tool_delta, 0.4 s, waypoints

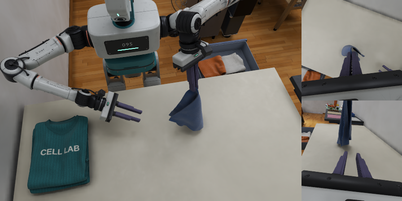R -75 912 390, 91 38 -17, -18 0 -98, 30. L 153 702 419, 18 93 -33, -78 -6 -62, 3. Base. Camera 1871, -2 89 46, 100 2 0

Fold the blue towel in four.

R500500500500501500500 L500499500500499499497 B500500500
